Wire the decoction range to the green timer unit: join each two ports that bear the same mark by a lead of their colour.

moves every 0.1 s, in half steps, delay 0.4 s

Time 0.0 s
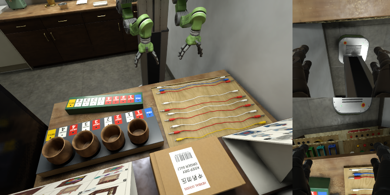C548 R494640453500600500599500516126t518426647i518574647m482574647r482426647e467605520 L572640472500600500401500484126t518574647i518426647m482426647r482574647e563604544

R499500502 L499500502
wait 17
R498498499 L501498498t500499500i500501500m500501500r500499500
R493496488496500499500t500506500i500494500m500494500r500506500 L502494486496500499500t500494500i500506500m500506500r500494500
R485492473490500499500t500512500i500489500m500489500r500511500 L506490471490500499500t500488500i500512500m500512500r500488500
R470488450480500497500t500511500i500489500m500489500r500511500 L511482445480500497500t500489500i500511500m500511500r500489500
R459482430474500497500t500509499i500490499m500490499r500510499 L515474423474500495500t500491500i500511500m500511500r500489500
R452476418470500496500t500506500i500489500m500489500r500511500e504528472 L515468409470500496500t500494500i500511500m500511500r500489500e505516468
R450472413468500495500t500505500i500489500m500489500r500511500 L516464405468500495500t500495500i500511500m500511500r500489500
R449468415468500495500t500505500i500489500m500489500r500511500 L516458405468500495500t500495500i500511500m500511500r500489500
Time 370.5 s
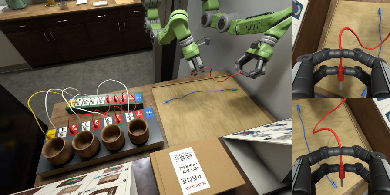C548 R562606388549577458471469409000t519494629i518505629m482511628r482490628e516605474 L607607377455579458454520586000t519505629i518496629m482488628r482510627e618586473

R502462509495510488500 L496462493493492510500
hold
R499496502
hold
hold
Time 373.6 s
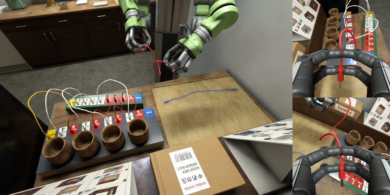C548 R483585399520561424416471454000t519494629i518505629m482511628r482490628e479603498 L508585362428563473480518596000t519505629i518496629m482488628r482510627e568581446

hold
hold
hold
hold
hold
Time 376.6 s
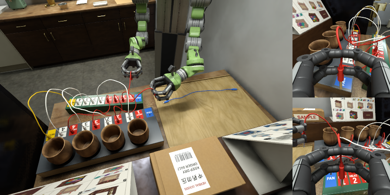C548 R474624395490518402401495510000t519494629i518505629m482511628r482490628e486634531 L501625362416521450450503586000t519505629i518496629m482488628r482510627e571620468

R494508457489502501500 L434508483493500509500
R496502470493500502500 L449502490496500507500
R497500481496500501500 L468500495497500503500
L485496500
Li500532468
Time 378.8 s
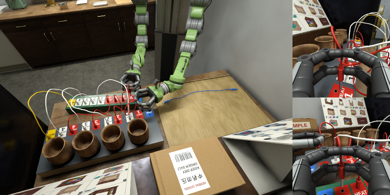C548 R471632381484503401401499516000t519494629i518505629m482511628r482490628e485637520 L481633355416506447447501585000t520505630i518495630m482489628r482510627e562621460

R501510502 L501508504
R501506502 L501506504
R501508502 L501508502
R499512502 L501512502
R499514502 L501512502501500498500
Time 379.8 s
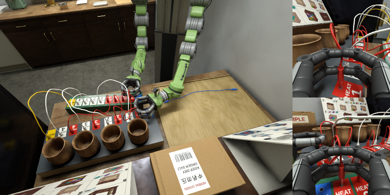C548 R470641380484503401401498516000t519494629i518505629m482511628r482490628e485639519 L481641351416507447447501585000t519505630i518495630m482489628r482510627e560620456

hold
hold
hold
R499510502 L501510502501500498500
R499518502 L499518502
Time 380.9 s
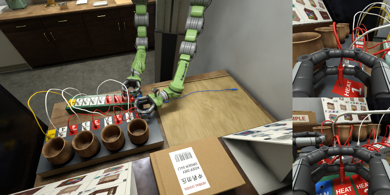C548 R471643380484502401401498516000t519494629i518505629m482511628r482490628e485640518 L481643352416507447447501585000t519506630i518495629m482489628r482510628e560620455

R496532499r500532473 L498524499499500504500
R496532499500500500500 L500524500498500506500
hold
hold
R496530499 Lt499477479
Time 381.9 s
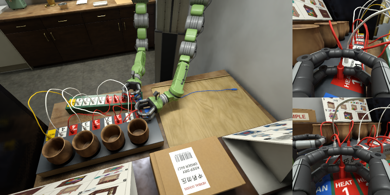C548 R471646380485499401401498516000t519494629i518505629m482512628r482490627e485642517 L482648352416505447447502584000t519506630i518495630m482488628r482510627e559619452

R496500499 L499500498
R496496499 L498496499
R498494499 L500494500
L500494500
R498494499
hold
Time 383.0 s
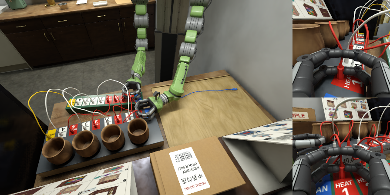C548 R471646380484501401401499516000t519494629i518505629m482511628r482490627e485642519 L482648352416506447447500585000t518506630i518495630m482488628r482510627e560621455

R502506501 L505498505t500541512i500456512m500463514r500537515
L519500514t500528505i500460507m500469507r500531507
L544498527t500510501i500483502m500486502r500514502
R499506502 L561492534502500499500i500497500m500497500r500503500
L577490538505500495500i500503500m500501500
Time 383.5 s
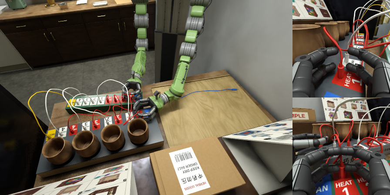C548 R471646380484500401401498516000t519494629i518505629m482512628r482490628e485642519 L482647353416506447447501585050t518536646i518469645m482467645r482533645e561621455

L585484536507500491500
L589476531507500490500
L585466524507502490500
L570466518505502491500
L551474510504500495500
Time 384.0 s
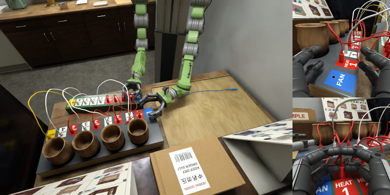C548 R471646380484500401401498516000t519494629i518505629m482512628r482490628e485642519 L498646361416511447446500584076t518546647i518453647m482454647r482546647e570629469

L527486506
hold
hold
hold
hold
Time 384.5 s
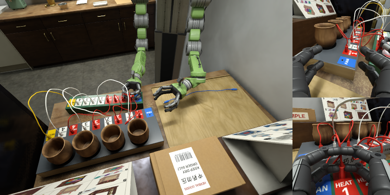C548 R471646380484500401401498516000t519494629i518505629m482512628r482490628e485642519 L514639365417518447446500584076t518546647i518454647m482454647r482546647e576629475

hold
L498500499
hold
L498502499
L500502500
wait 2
Rt500519486i500470475m500469479r500529480 L500490500501502496500
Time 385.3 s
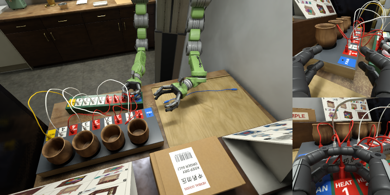C548 R471646380484500401401498516000t519494629i518505629m482512628r482490628e485642519 L514639365417518447446500584076t518546647i518454647m482454647r482546647e576629475

Rt500501505i500490500m500488502r500510503 L500480500500504494500
R501502502t500474516i500525515m500519516r500479517 L500464500500506492500
R499500502t500463514i500540514m500530515r500468516 L498454499501508488500
R500492506t499463508i500547510m500538510r500459511 L499448498500508485500
R500488523t500482502i500539502m500532505r500477504 L498444501500508485500
R500482546502500501500t500496501i500527498m500529502r500492501 L496434505500510484500
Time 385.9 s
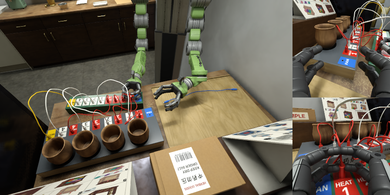C548 R471646381484500401401498516000t519492634i518506635m482513633r482490632e485642520 L514637366417521449448501585076t518546647i518454647m482454647r482546647e576627473

R500476566504500499500t500501500i500518498m500527500e504502561 L494428507501512482500
R504468582509500498500t500499500i500509498m500522498e504504574 L492424506500512479500
R510458584513498497500t500499500i500494501m500501499r500501500 L493424504500512479500
R511442565518494501500i500485502m500489500 L493428504501512482500
R511430541521488508500i500485502m500487501 L490440506500512484500
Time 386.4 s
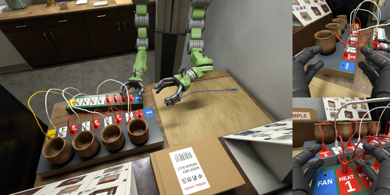C548 R472645387484503401401499516088t519454647i518558646m482546648r482452647e486643528 L514622365416532456455507589076t518546647i518454647m482454647r482546647e575620467

R513414514521482512500i500490501 L484450506500510485500
R510408501523478515500i500495500m500496500 L479456507501508488500
R505404497524476517500 L477460508501508488500
R502404501524474517500 L477458508499508487500
R499406504525476515500 L479458509499508487500
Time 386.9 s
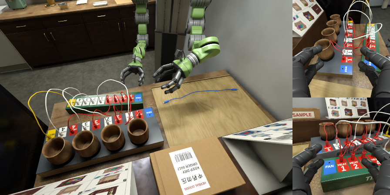C548 R474632403489517402401494510079t519454647i518549647m482549647r482453647e486641537 L511605366418546465467514593076t518546647i518454647m482454647r482546647e572607457

R494410507527476516500 L481460509499506487500
R483414508526476518500 L480462511501506488500
R473418509526476518500 L479466509501506490500
R464424511526478518500 L479468509501506490500
R461428512524478517500 L481470509498506491500
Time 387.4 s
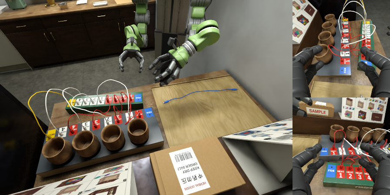C548 R476608402506537407403480486077t519454647i518546647m482546647r482453647e482632517 L506595368422555470475516596076t518546647i518454647m482454647r482546647e568598452

R468442512519482514500 L485474508500504494500
R476458510512488508500 L490482507499504496500
R490478507507494504500 L496490505
hold
hold
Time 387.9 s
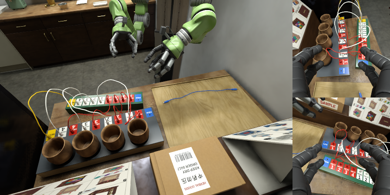C548 R468588404516557420412471462077t519454647i518546647m482546647r482453647e472612499 L501587369426562474482518597076t518546647i518454647m482454647r482546647e564589449

hold
hold
R499500502
hold
R499500502 L501498504
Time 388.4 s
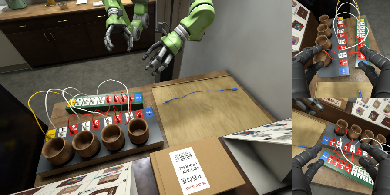C548 R466585405518561423415470457077t519454647i518546647m482546647r482453647e471608497 L500585370426563475483519597076t518546647i518454647m482454647r482546647e563588448

R501500502
hold
hold
L501498502501500498500
B500501505
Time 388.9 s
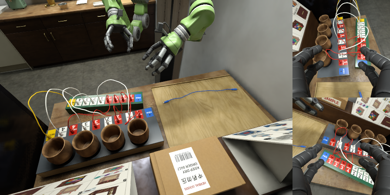C548 R466585405518561423415470457077t519454647i518546647m482546647r482453647e471608497 L500585370426563475483518597076t518546647i518454647m482454647r482546647e563588448

L501498504500500500500 B499502519
B497505537
L506498502 B496506550
B496507552
B497506543
B499504524
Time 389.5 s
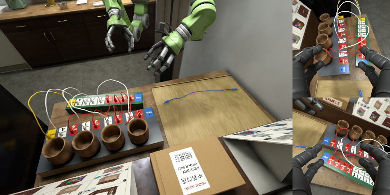C548 R470585403521561424416471454077t519454647i518546647m482546647r482453647e474608493 L506585369428563473480518596076t518546647i518454647m482454647r482546647e569588450

B499502514
B499502521
B498505538
B498507550
B498508550
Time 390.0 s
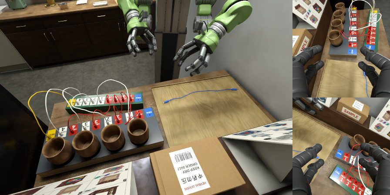C548 R496585395530562427424470443077t519454647i518546647m482546647r482453647e484608486 L536585367431563463467518593076t518546647i518454647m482454647r482546647e584587455

B498506540
B499504522
B499502514
B500503523
B499505541
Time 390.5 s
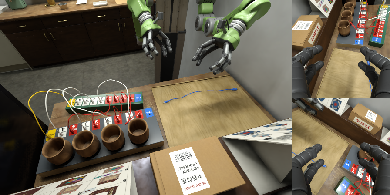C548 R520585390541561433433470432077t519454647i518546647m482546647r482453647e497608478 L564585368438563453454518587076t518546647i518454647m482454647r482546647e600588463

B499507552
B499508550
B499506537
B499503517
hold
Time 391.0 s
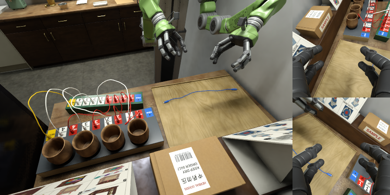C548 R536585388548561437440471425077t519454647i518546647m482546647r482453647e506608473 L581585371444564447445519581076t518546647i518454647m482454647r482546647e611587470

hold
hold
hold
hold
hold
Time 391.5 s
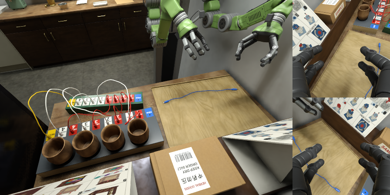C548 R554585389553561441447470421077t519454647i518546647m482546647r482453647e513608471 L601585376448563442438518576076t518546647i518454647m482454647r482546647e617587474

hold
hold
hold
hold
R496512501501496504500t500503498i500495496m500494495r500505496 L504512509503502497500t500495496i500505496m500505496r500495496
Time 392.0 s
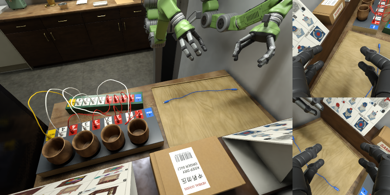C548 R554585389553561442447470421077t519454647i518546647m482546647r482453647e513608471 L601585375448563443438518576076t518546647i518454647m482454647r482546647e617587474

R495530503504494509500t500508492i500489488m500489488r500511489 L512530516505504491500t500491491i500511488m500511488r500489489
R491554504510488517500t500510489i500487485m500487485r500513485 L520554526509508484500t500489487i500513485m500513485r500487485
R483572501512484522500t500513487i500489489m500489489r500511488 L523572536514510479500t500489488i500511488m500511488r500489488
R477584500513482527500t500510492i500490495m500490495r500510494 L528586541517512476500t500492493i500510495m500510495r500490494
R473590501515480529500t500506495i500490498m500490498r500510498 L531588544518512474500t500495497i500510498m500510498r500490498
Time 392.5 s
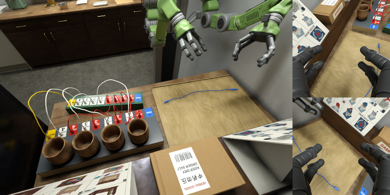C548 R553587389553563443449470420070t519456645i518543644m482542644r482457645e512609471 L601587376449565444439518577069t518542644i518458645m482458644r482543645e617588475

R468590501514480531500t500503498i500489499m500488499r500511499 L537588546518514472500t500497499i500512500m500512500r500489500
R464584502515480529500t500504499i500494499m500495499r500506499 L541586547518514472500t500496500i500505500m500505500r500495500
R460580501515480529500t500505500i500495500m500495500r500505500e499506483 L543582547518512472500t500494500i500505500m500505500r500495500e499508504
R458578501515478529500t500507500i500496500r500504500e500504485 L545578548516512471500t500493500i500504500m500503500r500496500e499528510
R455576498514478531500e500498492 L547574548516514471500m500503500e500534508
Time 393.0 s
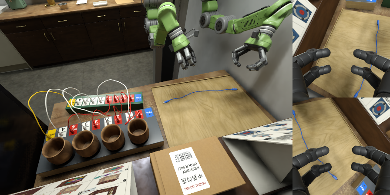C548 R547608389545579459469470410036t519472631i518524631m482524631r482476631e512610472 L608608386459580458451519585036t518528631i518476631m482476631r482524631e617594479

R453572497514480531500t500504500 L549572547518514472500t500496500
R449566496514480531500t500504500m500499500e501506475 L552566546518512472500t500496500e499508502
R447564497515480529500t500499500i500499500r500501500e501506475 L552566546518512474500t500499499i500503498m500504498r500496498
R447558496513480529500t500503498i500494497m500493497r500507497 L553558542516512473500t500496497i500508496m500509496r500491496
R450550494513482527500t500502500i500500501m500499500r500501500e501494482 L549550539515512475500t500499500i500499500m500499500r500501500
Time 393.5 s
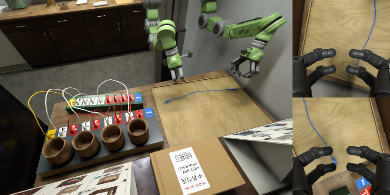C548 R536630389528593477495478403021t519480631i518517631m482517630r482483631e511610469 L621630398477594475466516593020t518520631i518484631m482483631r482517631e617601483

R462538495509488521500t500504499i500496498m500496498r500504498e502494484 L537538531512508480500t500499501r500503501
R473524499506492514500t500501501i500503501m500503501r500497501 L525524522508504486500m500495502
R487510503502496509500m500503501r500497501 L511512511504502493500r500502501
L503500505
R499498502
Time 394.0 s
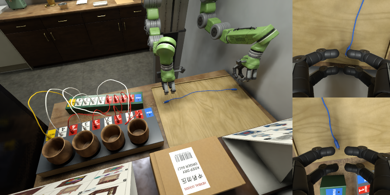C548 R522645387506600493516492402015t519483630i518514630m482513629r482487629e511611464 L635645409497600491479508598013t518516630i518487629m482487629r482513629e616606486

L499498502
R501500502500498500500 L498500501500502500500
R509512507502494501500 L493510502502506501500
R520526512504486501500 L486524504504512501500
R533542516504478501500 L477542506504518499500
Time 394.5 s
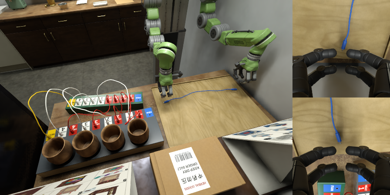C548 R520648387501600494519494402016t519484630i518516630m482516630r482484630e511611464 L637648411501600494481506598016t518516631i518484630m482484630r482516631e616607486

R540552520506472502500 L471554506506524500500
R540556520506474502500 L471558506506524500500
R533554516504478501500 L476554506506522502500
R520546512502486499500 L484546506502514501500
R509538507502492499500 L493538504500506500500
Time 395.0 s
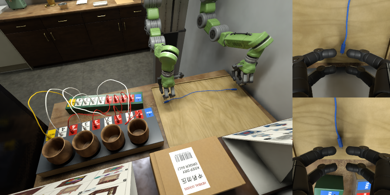C548 R525655389501600497530497405016t519484630i518516630m482516630r482484630e514615465 L634655412501600497491503600016t518516631i518484630m482484630r482516631e614611487

R501530502500498500500 L497530503
R499522502 L499522502
R499514504 L499514502
R499508502 L501510502
R499504502
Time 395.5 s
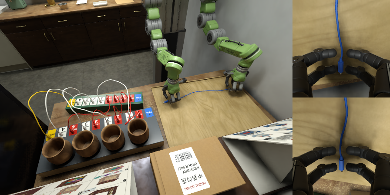C548 R531667392500600501544501410016t519484630i518516630m482516630r482484630e516619466 L629667412500600500505500600016t518516631i518484630m482484630r482516631e613616487

hold
hold
hold
hold
hold
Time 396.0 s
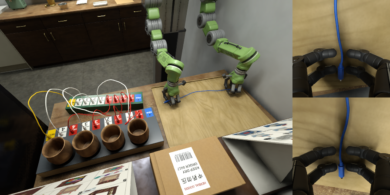C548 R531670392500600500544500410016t519484630i518516630m482516630r482484630e515620467 L629670412500600500504500600016t518516630i518484630m482484630r482516630e613617488

Rt500503500i500498500m500498500r500502500 Lt500498500i500502500m500502500r500498500
Rt500505500i500495500m500496500r500504500 Lt500495500i500505500m500505500r500495500
Rt500505500r500504500
Rt500504500i500495500m500496500r500504500 Lt500496500i500505500m500505500r500495500
Rt500503500i500495500m500495500r500505500 Lt500497500i500505500m500499500r500501500
Rt500503500i500495500m500501500r500499500 Lt500497500i500505500m500499500r500501500
Rt500503500i500495500m500501500r500499500 Lt500497500i500505500
Rt500504500i500495500 Lt500496500i500505500
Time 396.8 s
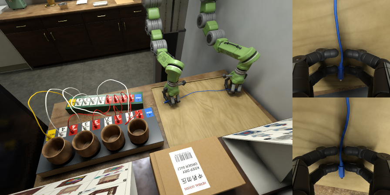C548 R531670392500600500544500410006t519489630i518512630m482513630r482487630e515620467 L630670412500600500504500600006t518511630i518488630m482487631r482513631e613617488

Rt500504500i500495500 Li500505500
R499502504t500504500i500494500 Lt500496500i500506500
Rt500503497i500493496m500494497r500506497 Lt500496497i500507496m500507497r500493497
Rt500514489i500478484m500479487r500521487 Lt500486489i500522483m500522486r500478486
Rt500522480i500468469m500469474r500531474 Lt500478480i500532468m500532473r500468473
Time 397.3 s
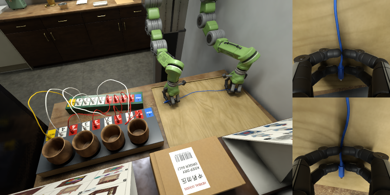C548 R531670392500600500544500410000t519492631i518508632m482514631r482487631e515620467 L630670412500600500504500600000t518508631i518492631m482486631r482513631e613617488

Rt500524477i500466464m500467469r500533469 Lt500476478i500534464m500534469r500467469
Rt500524478i500466465m500467470r500533470 Lt500477480i500533467r500468471
R499494502t500522480i500467467m500467471r500532471 L499494502m500533471r500468471
R499488502t499522482i500467468r500532472 L499488502t501478482
R499474502 L499474502
